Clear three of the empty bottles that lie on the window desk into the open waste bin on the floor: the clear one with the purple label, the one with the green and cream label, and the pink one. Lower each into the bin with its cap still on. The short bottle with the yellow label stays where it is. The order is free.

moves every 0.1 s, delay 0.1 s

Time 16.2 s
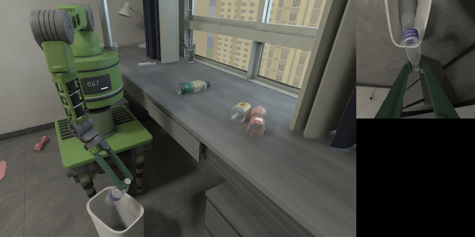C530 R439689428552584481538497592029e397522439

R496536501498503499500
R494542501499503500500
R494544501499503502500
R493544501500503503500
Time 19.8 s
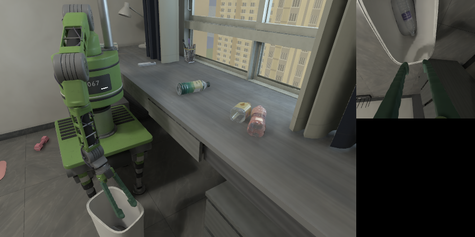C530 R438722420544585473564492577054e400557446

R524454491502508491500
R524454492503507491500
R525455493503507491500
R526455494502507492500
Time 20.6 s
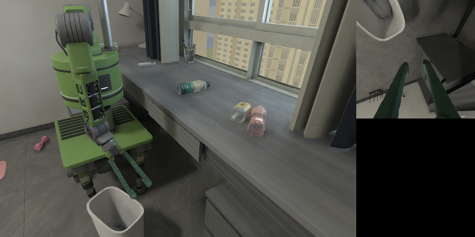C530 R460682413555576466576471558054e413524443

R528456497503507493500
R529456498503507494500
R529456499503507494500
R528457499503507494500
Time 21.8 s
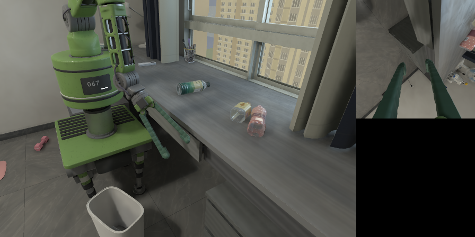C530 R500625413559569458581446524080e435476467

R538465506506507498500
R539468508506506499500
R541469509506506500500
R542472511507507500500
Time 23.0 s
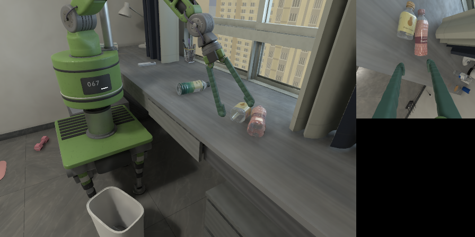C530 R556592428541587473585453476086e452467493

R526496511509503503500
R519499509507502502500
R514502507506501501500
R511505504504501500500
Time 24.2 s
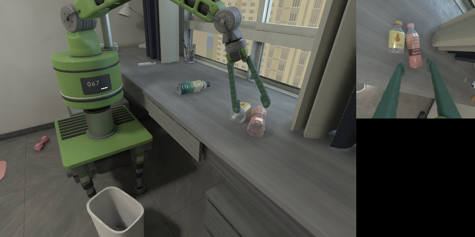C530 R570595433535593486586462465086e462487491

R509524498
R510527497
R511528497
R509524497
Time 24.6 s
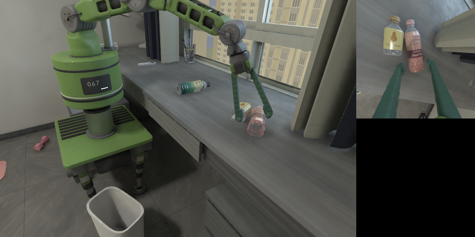C530 R574605432533593486586464465086e466500490

R508519497
R505513497
R504509498
R503504499
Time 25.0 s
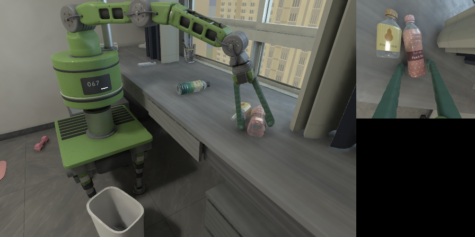C530 R577613431534593486586464465086e468513489

hold
hold
R500500500500500500460
R500500500500500500460
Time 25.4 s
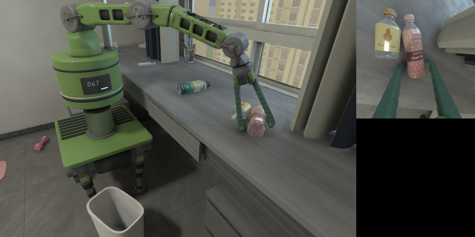C530 R577614431534593486586463465086e468515489

R500500500500500500460
hold
hold
R500500499500500500460
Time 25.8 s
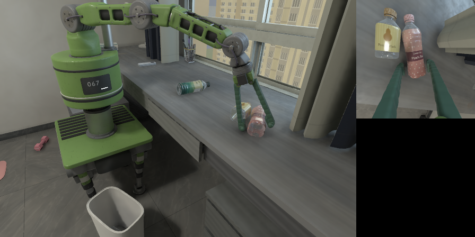C530 R577614431534593486586463465081e468515489

R500500500500500500460
R500500500500500500460
R500500500500500500490
R500500500500500500490
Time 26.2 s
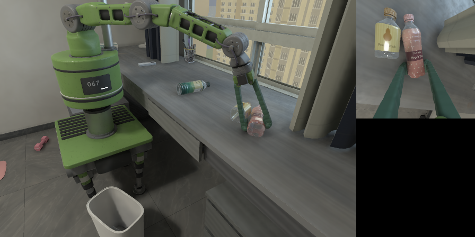C530 R577614431534593486586463465062e468515489

R499500500500500500490
R497500499500503500500
R495499497501507500500
R493497496501511501500
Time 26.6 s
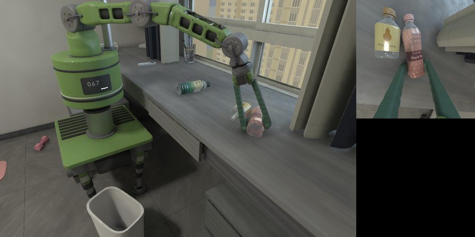C530 R577614430534593485585463462061e468513489

R490497494500514501500
R489497494500516501500
R488497494500517501500
R487498493501518502500
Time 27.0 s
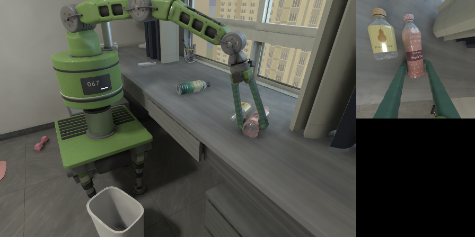C530 R572612428529593479574464444061e468508490

R487499494501518502500
R487501494500518501500
R488501494500517501500
R489501494501516501500
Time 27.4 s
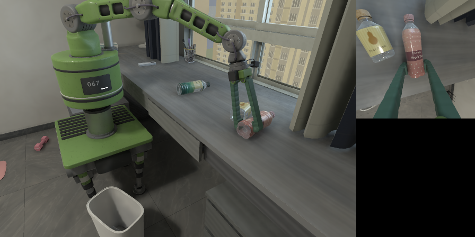C530 R567612425521594473557466425061e468507491

R490503494501515501500
R491502495500512501500
R494501497500509500519
R497501499500505500500
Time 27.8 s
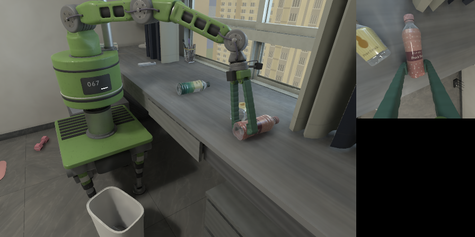C530 R562613422514595471540467415061e469511492

hold
R500500500
hold
hold
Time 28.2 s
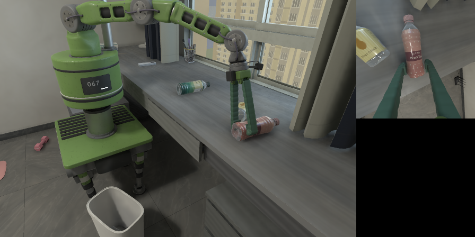C530 R562613422513595470538467413074e469511492

hold
hold
R500500500501500500514
R500500501504499497500
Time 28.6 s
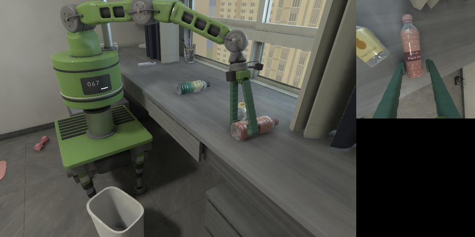C530 R562613422513595470538468413080e469511492

R500500501507497494500
R501498501510496491500
R501499501513496489500
R501500501514496487500
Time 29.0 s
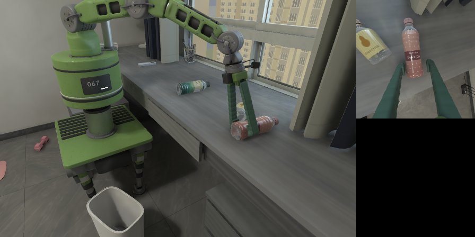C530 R562613423524595482539474412087e466506488

R501499500514496487500
R502499500514496487500
R502501500514496486500
R501501500514497486500
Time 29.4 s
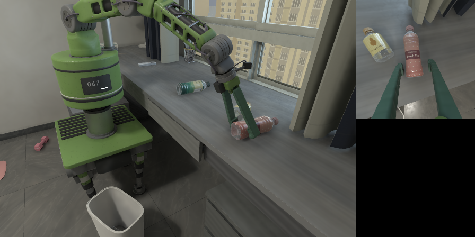C530 R563613423542591503540484410094e459503478

R501501501514498486500
R502502501514498485500
R502502500513498485500
R501501500513499485500
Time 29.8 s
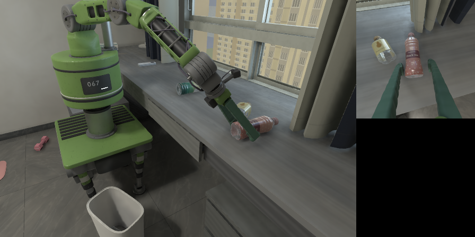C530 R563614423560577521540494409094e452509469

R501500501512499485500
R500499500509499487500
R500499500506500490500
R501499501504500494500
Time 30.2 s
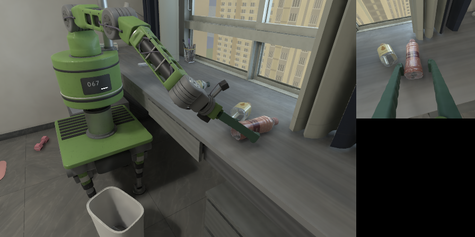C530 R564613423573560532541499409094e447521463

hold
hold
hold
R498501503500501500500
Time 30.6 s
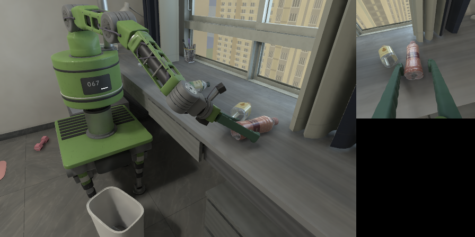C530 R564613423575557533541500409094e445524462

R496501507500502501460
R496500506499502501460
R498500502499501500460
hold
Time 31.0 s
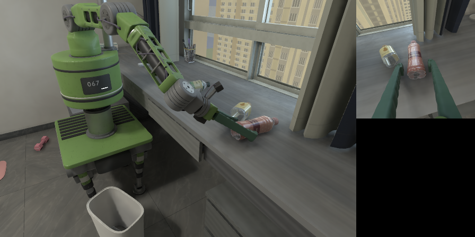C530 R563613425576557531538499408094e446517462

hold
R500500500500499501460
R500500500500500500460
R501500500500500500460
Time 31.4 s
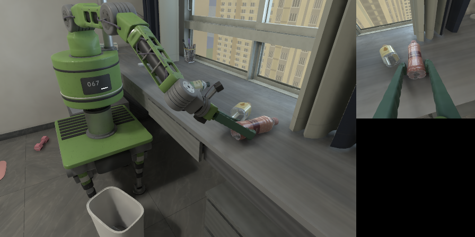C530 R563613425575558531539500408068e446517462

R500500500500500500490
R500500500501500500490
R499499500501500500490
R499493500500500500490
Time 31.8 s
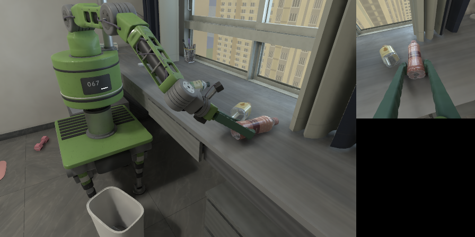C530 R563613425575558532539500408064e446517462

R498484499500500500490
R494472497
R490464495
R486460494
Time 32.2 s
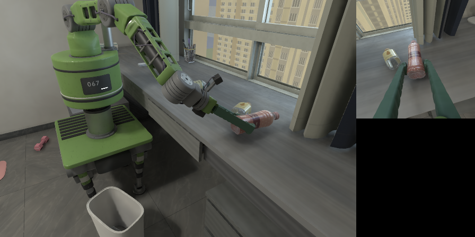C530 R561604424576557531538500408064e445510462

R484463494
R485471495
R489480496
R495490497
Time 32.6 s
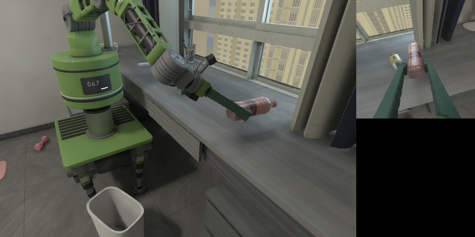C530 R554590422576558531538500408063e440496462

hold
R500501500
hold
R499500500
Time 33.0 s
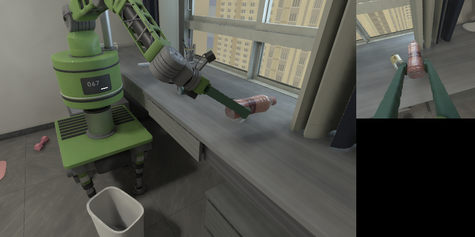C530 R554588421575558532539500408063e439494462

R493500498499501499500
R486500496499503498500
R476499494499505497500
R468501492499506497500
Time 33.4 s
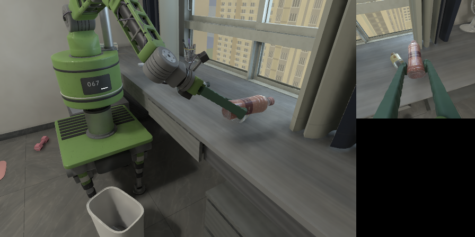C530 R549588420578556528535498407063e437491462

R459501491499507496500
R452502489498509496500
R448503489498510496500
R448504490498510496500
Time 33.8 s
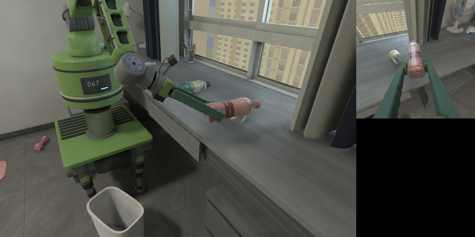C530 R530589416585551515522493403063e427478460

R449506491498509497500
R449507492497509497500
R449510493497509498500
R450514494498509498500
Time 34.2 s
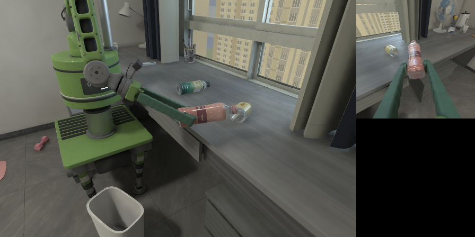C530 R506592412589546499506488401063e415471458

R452520496498508500500
R454526497498508501500
R457531500499506503500
R460535502499505505500
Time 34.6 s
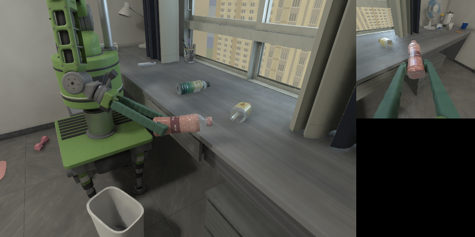C530 R485602411588546487493485401063e405472454

R463539505500504506500
R466540506500503507500
R467542506501502508500
R468543507502501509500
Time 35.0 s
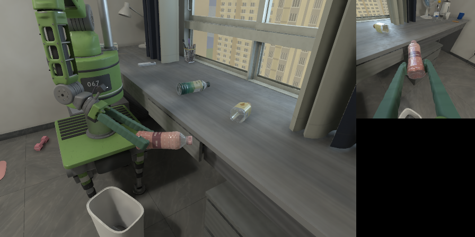C530 R469619413583553482489483402063e397479448

R469543507502501509500
R469543508502501510500
R469544509503500512500
R469544510504499513500
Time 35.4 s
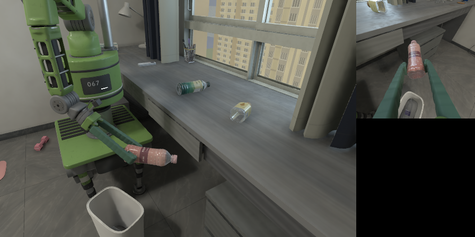C530 R455638417575564483490485402063e392489443

R469543511504498514500
R469543511504497515500
R468541512505497517500
R467539512505497518500
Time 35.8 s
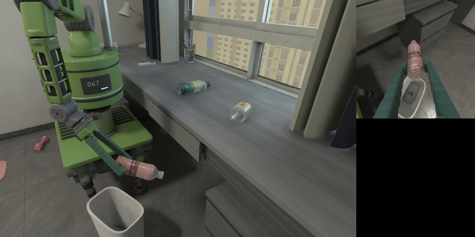C530 R441658422561579491497491400063e389496441

R468535512505497519500
R469532512504497519500
R470528513503497519500
R471525514502497519500
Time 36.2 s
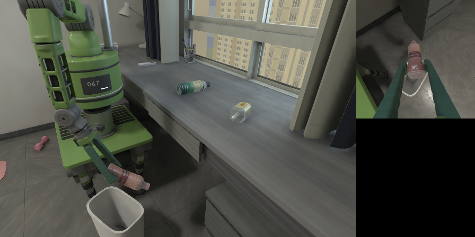C530 R427673427538592499503498400063e393500440

R472522513501497520500
R473519512501497519500
R480512509500498514500
R488506506499498508500
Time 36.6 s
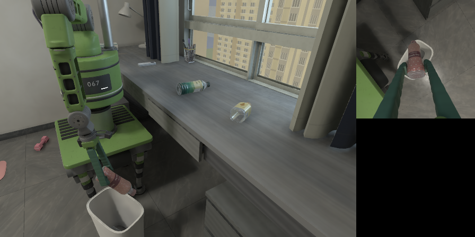C530 R415682433512599502508502400063e401504441

R492504506499499506500
R493505505500499506500
R492505505500499506500
R491504506500499505500
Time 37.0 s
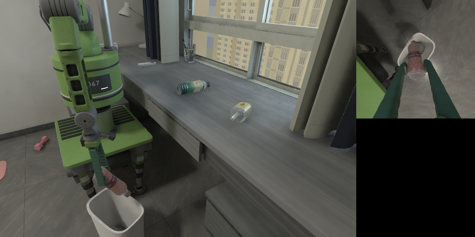C530 R411685435502600502509502400063e406506442

R490504505499499506500
R485507507497499509500
R481509509496498512500
R483508508495498511500
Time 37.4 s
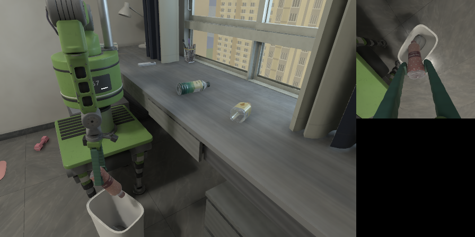C530 R405687438491600500511501401063e410508443

R486506507496498509500
R489504506497498507500
R492502505498499505500
R496501503
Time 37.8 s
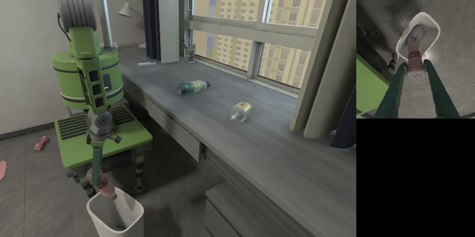C530 R399690441479598494514497401063e417512445

hold
hold
R500501500
R500507499500499500500
R500514499500497501500
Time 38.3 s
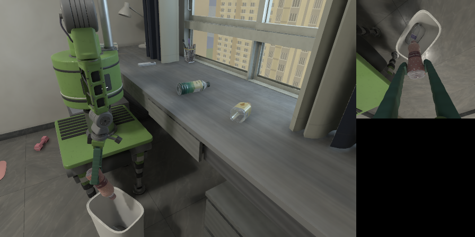C530 R399690442477597494514497401063e418513445

R501522499499496501500
R502528498498495501500
R503536498498493502500
R503541497499492502500
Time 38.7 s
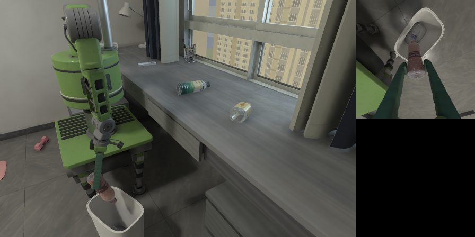C530 R399699441476597492519497402063e420523446

R503544497499491501500
R504544497499489500500
R505544497499488499500
R505544497500488499500
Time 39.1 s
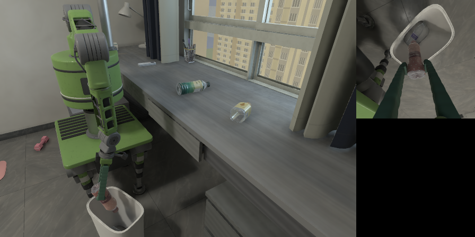C530 R400719441474596488533497406063e422543449

R505544497500487498500
R506543497500486498500
R505539497500487498500
R504534498500489498500
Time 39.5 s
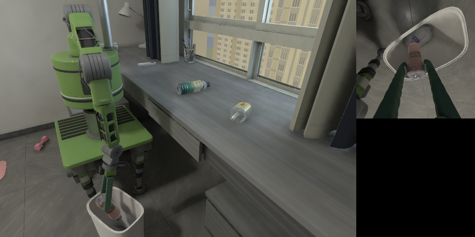C530 R402738440478596485551498414063e419562454

R504529499499490498500
R503524499499492499500
R503518498499494499500
R502512499500496499525
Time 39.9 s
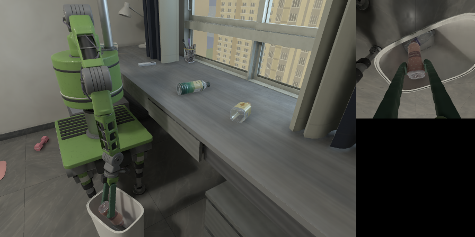C530 R403751440481597482563497422063e416575460

R501506500500498499500
R501502499
hold
hold
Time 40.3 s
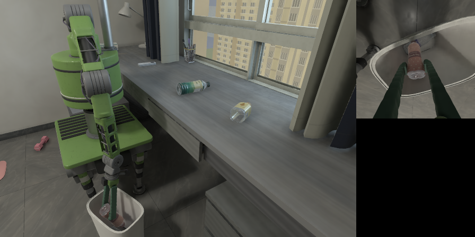C530 R404755439483597481566497425064e415578462

hold
hold
hold
hold
